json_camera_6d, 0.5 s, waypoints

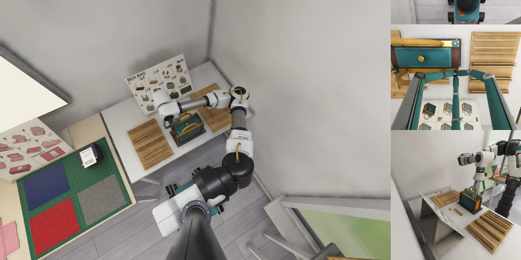R -153 -35 1044, 0 36 93, -100 1 0, 6, tips 0 -10 198, 8 4 198, -8 5 198. Base. Camera 1125, 0 -36 -93
{"arm": {"position": [-0.153, -0.035, 1.044], "rotation": [0.006, 0.933, -0.361, -1.000, 0.007, 0.001], "gripper": 0.006, "thumb": [0.000, -0.010, 0.198], "index": [0.008, 0.004, 0.198], "middle": [-0.008, 0.005, 0.198]}, "base": [0.000, 0.000, 0.000]}

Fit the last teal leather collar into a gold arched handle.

{"arm": {"position": [-0.151, -0.031, 1.053], "rotation": [0.006, 0.933, -0.361, -1.000, 0.006, 0.001], "gripper": 0.000, "thumb": [0.000, -0.007, 0.197], "index": [0.003, 0.002, 0.196], "middle": [-0.004, 0.002, 0.196]}, "base": [0.000, 0.000, 0.000]}
